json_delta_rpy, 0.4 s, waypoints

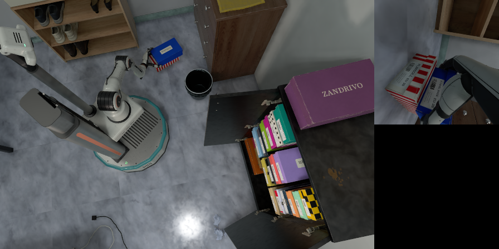R 704 328 113, 81 -33 -49, 37 93 -1, 136, tips 21 -19 171, 30 152 173, 6 152 173, -18 158 166, -40 151 144. Base. Camera -12 -738 1987, 19 21 -96, 63 -78 -5

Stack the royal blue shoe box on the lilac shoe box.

{"arm": {"position": {"x": 4.1, "y": -1.3, "z": -0.9}, "rotation": {"roll": 0.4, "pitch": -0.2, "yaw": 0.2}, "thumb": {"thumb_x": 0.0, "thumb_y": 4.9, "thumb_z": 1.0}, "index": {"index_x": -0.7, "index_y": -5.8, "index_z": 2.4}, "middle": {"middle_x": 0.1, "middle_y": 0.7, "middle_z": 0.6}, "ring": {"ring_x": 0.0, "ring_y": -0.9, "ring_z": 1.0}, "little": {"little_x": 0.4, "little_y": -0.2, "little_z": 0.4}}, "base": {"forward": -0.1, "left": 0.0, "turn_left": 0.0}}
